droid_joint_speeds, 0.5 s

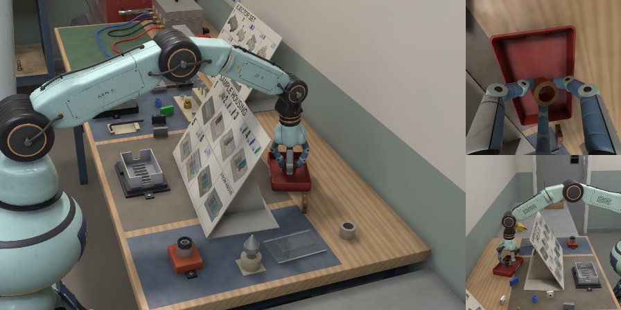R joints -10 59 54 -1 55 60, 672 121 884, 9 2 -100, 64 -77 4, 35, tips 0 -25 147, 23 13 147, -22 12 146. Torso joints 300. Base. Camera 120 -1218 1784, 23 82 -52, 97 -25 3

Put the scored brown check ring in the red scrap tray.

[0.00, 0.02, -0.01, 0.00, -0.01, 0.00, 0.86, 0.000, -0.020, 0.008, 0.018, 0.015, 0.009, -0.021, 0.015, 0.011, 0.000, 0.000, 0.000, 0.000]
